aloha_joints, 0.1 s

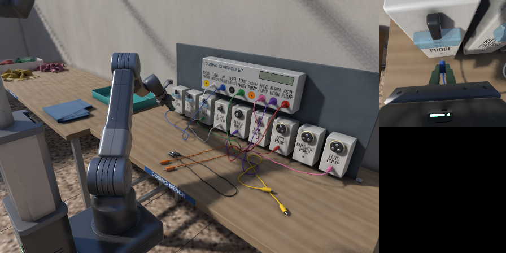R joints -44 57 57 -35 45 65, 698 424 63, 58 0 -81, -1 -100 0, 13. Torso joints 395. Base. Camera -241 -637 615, 65 63 -43, 70 -71 1
[-0.775, 0.994, 0.990, -0.617, 0.787, 1.142, 0.12, 0.395, 0.000, 0.000, 0.000]

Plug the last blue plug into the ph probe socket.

[-0.766, 1.013, 0.951, -0.604, 0.798, 1.116, 0.00, 0.395, 0.000, 0.000, 0.000]
